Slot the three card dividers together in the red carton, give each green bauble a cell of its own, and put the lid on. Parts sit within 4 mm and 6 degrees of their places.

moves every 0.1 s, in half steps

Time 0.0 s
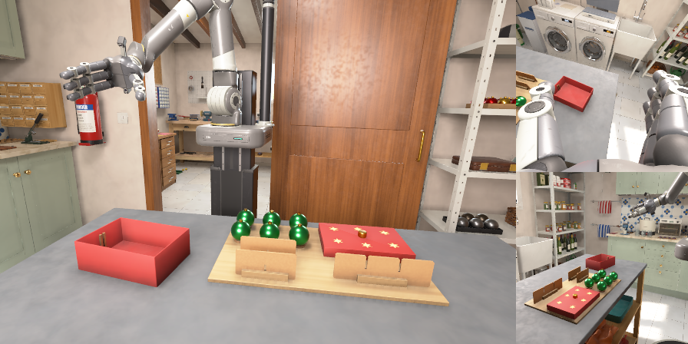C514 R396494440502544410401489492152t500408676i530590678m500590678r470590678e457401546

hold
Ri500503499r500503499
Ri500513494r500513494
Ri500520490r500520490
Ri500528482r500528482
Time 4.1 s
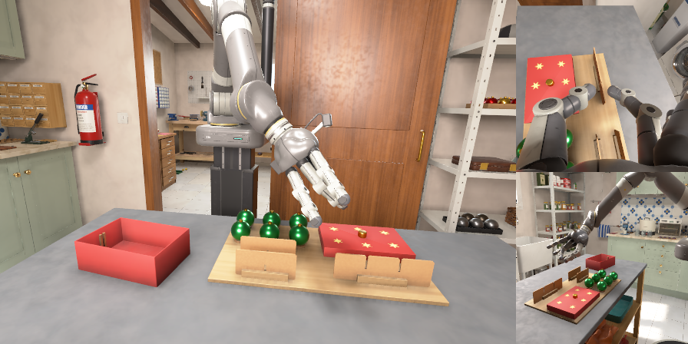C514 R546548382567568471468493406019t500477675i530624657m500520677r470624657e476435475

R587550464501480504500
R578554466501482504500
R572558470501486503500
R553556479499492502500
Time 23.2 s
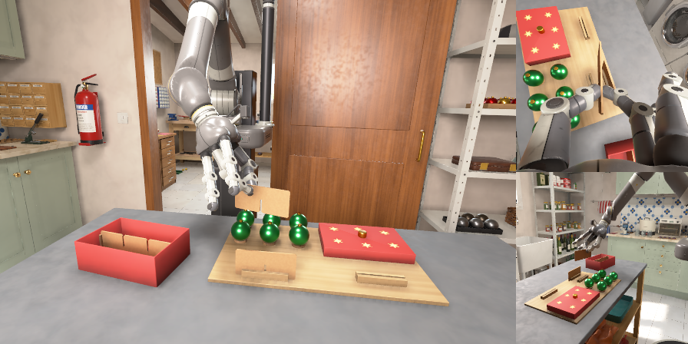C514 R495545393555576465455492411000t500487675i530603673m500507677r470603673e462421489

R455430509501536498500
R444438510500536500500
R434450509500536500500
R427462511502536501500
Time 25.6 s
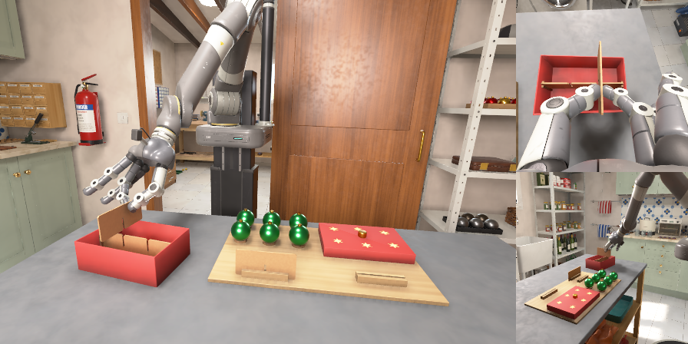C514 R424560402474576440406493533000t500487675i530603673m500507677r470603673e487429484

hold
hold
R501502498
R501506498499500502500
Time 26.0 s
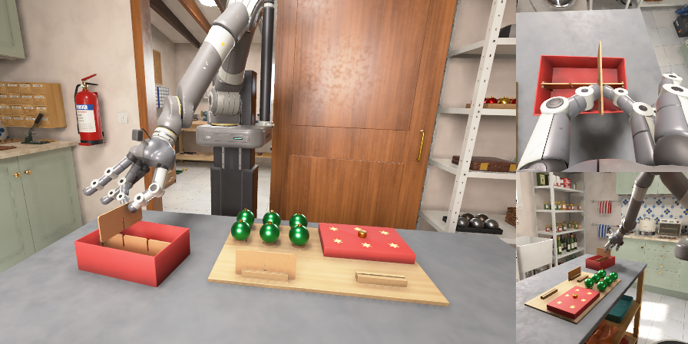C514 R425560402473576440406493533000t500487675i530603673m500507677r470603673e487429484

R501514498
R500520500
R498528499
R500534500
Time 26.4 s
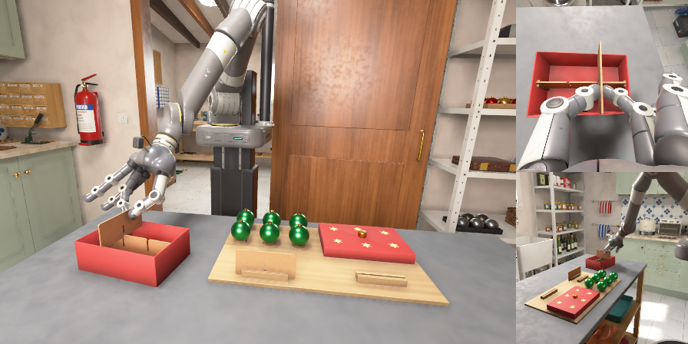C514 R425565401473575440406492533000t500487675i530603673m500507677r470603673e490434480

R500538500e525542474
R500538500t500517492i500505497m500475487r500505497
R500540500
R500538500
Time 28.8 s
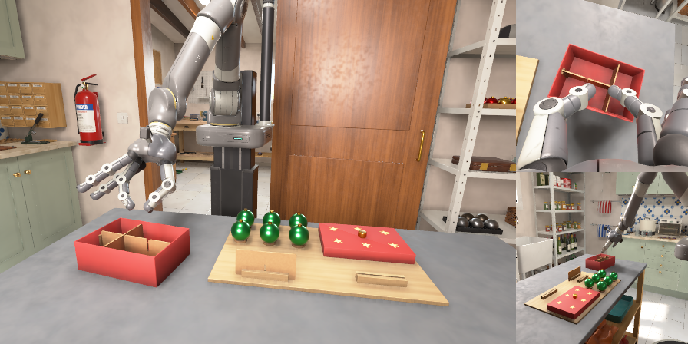C514 R432559399492580441400491501020t500477676i530623658m500521678r470623658e474423487

R550470480511464499500i500501499e450476524
R555476478508462500500e477490514
R559482479510462501500e493500502
R559488479510464501500
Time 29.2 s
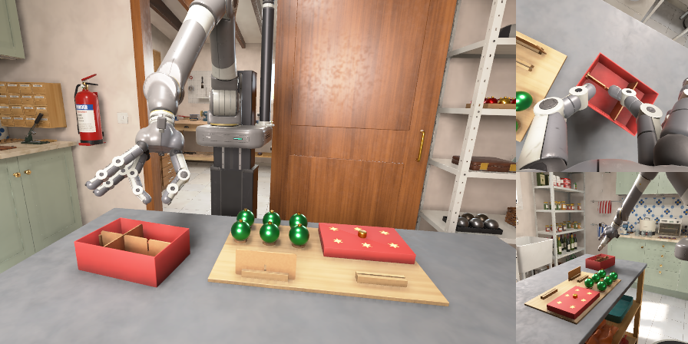C514 R445552394508585448405491469020t500477676i530625657m500521678r470624657e467420490

R557492478510464503500
R562498477509464505500
R562498477509464505500
R560498477507464504500
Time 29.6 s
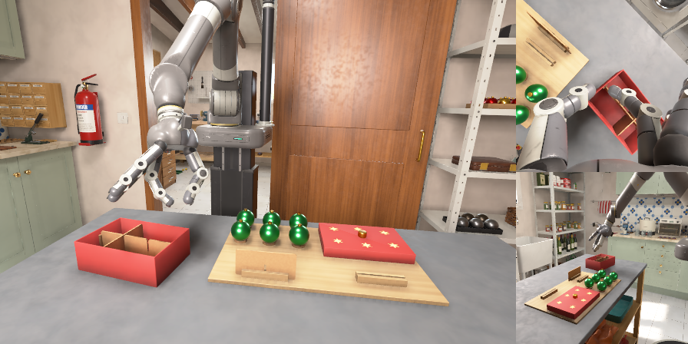C514 R457551390517588456416490447020t500477676i530625657m500521678r470624657e472423487

R559500479506464506500
R561502479506464506500
R562504477506464506500
R560506477506464506500
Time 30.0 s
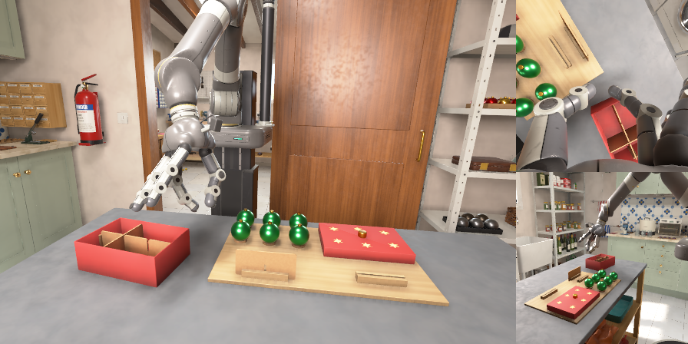C514 R471551386524591467434490425020t500477676i530625657m500521678r470624657e476427482

R560510477506464508500
R562516477504464508500
R559522479502464507500
R552528481502464507500e524540470
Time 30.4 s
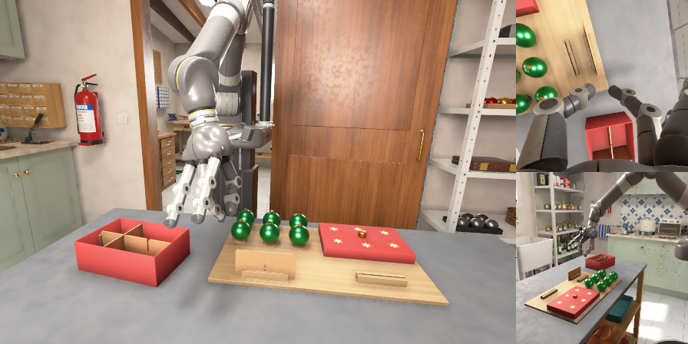C514 R484554381526594478458490410020t500477676i530625657m500521678r470624657e480435476

R547538483501466509500e525546468
R542550486501468509500e518548468
R526552491501478504500
R510544495499490502500
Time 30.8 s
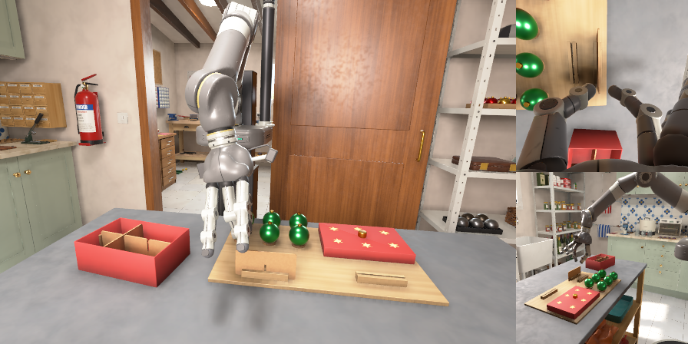C514 R494565378524596487484491402020t500477676i530625657m500521678r470624657e484445469

R503524499
hold
R500500500500500500500
hold
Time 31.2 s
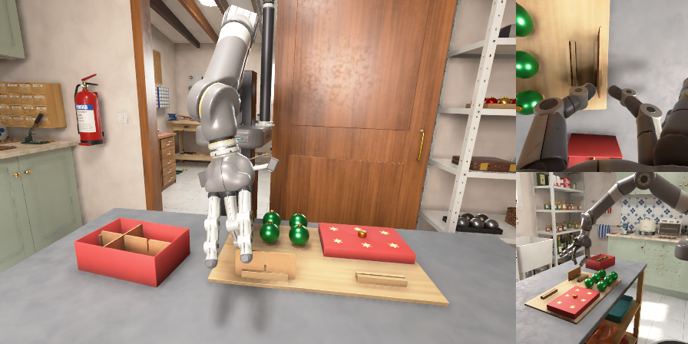C514 R495568377524596487485490402020t500477676i530625657m500521678r470624657e485447468

hold
R497512501
R497524501498500499500
R497532501
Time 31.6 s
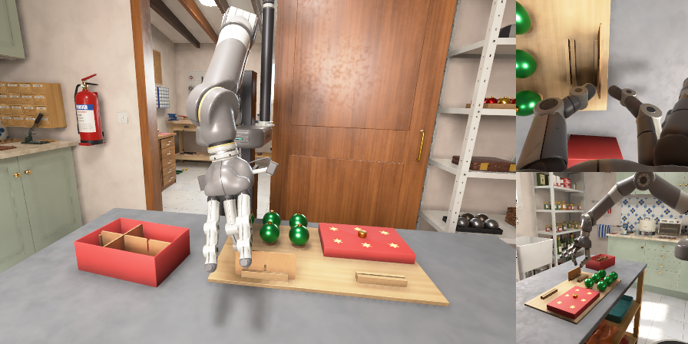C514 R494571377524596487486490402020t500477676i530625657m500521678r470624657e484448467

R500530500
R502522501
R500514500
hold
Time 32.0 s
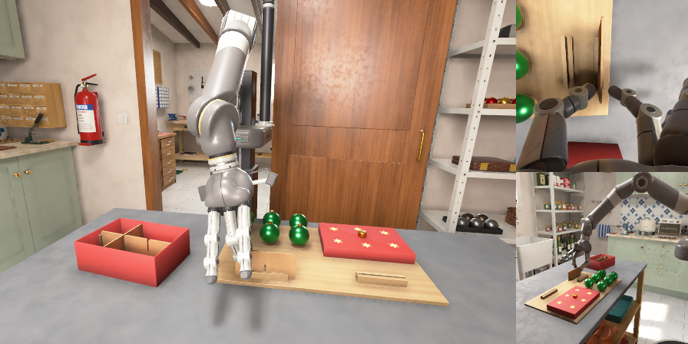C514 R494576377524596486486490402020t500477676i530625657m500521678r470624657e484451466

hold
hold
hold
Rt500505500m500494500
hold
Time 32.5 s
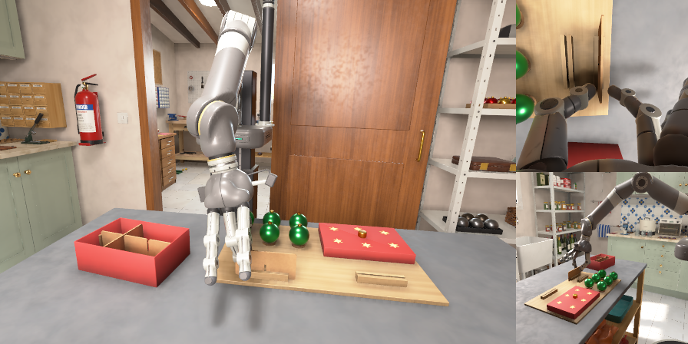C514 R494576377524596486486490402016t500479676i530625657m500518678r470624657e484451466

Rt500505500m500494500
Rt500505500m500494500
Rt500505500m500494500
Rt500505500m500494500
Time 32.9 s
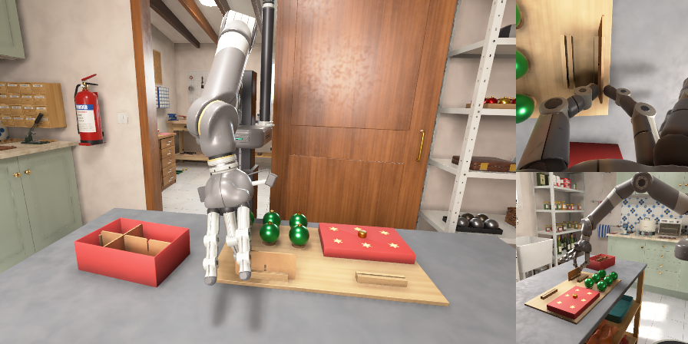C514 R494576377524596486486490402003t500485676i530625657m500511679r470624657e484451466

Rt500505500m500494500
Rt500505500
Rt500504498i500499501m500493496
Rt500510495i500494505m500482491r500497503
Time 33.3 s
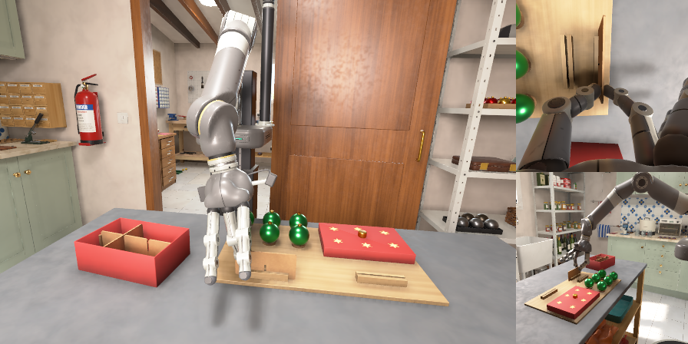C514 R494576377524596486486490402000t500487676i530625657m500509679r470624657e484450466

Rt500516491i500493506m500473484r500493506
Rt500518491i500493506m500472484r500492507
Ri500492506m500472484r500490508
Ri500492506r500492506
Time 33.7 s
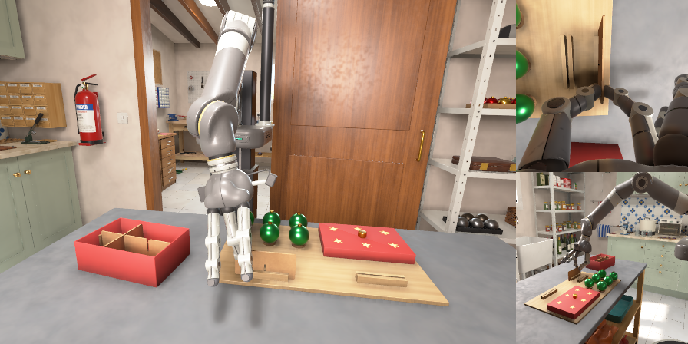C514 R494576377524596486486490402000t500488675i530615665m500508678r470615666e484451466

Ri500492506r500493505
Ri500492505
Ri500492505r500497502
Ri500509493r500506495
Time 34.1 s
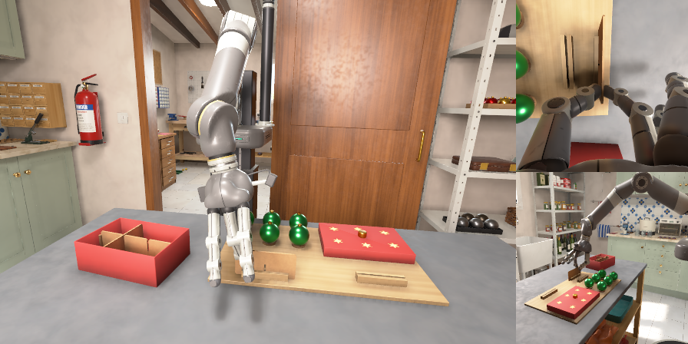C514 R494576377524596486486490402000t500488675i530607671m500508678r470609669e484451466

Ri500511493
Ri500511492r500508494
Ri500510492r500510492
Rr500510492
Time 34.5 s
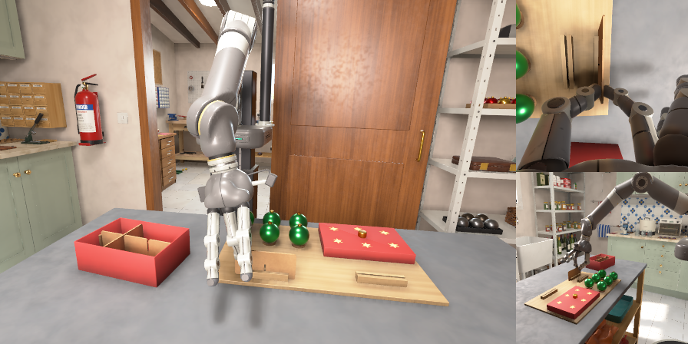C514 R494576377524596486486490402000t500488675i530619662m500508678r470618663e484451466

Ri500508493r500508493
Rr500505495
hold
hold
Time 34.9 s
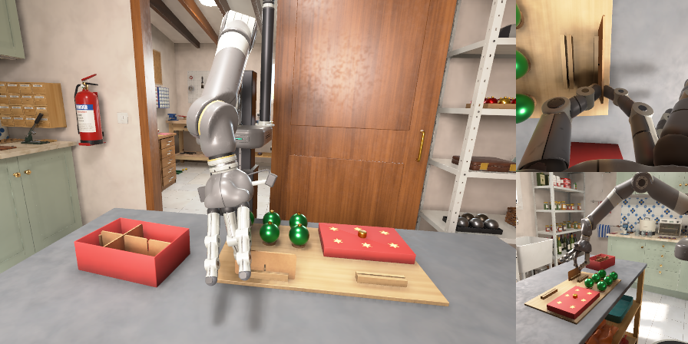C514 R494576377524596486486490402000t500488675i530626656m500508678r470622660e484451466

hold
R500486500
R500468500
R499448502500512500500
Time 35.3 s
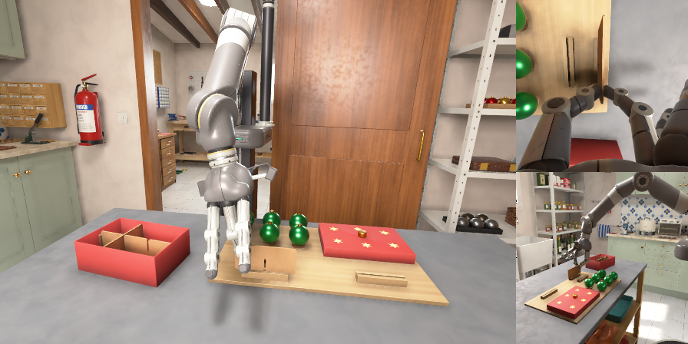C514 R494572377524596486484490402000t500488675i530626655m500508678r470621660e484449467

R497436503500524500500
R494434506500532500500
R489440507500536500500
R483444507502536501500
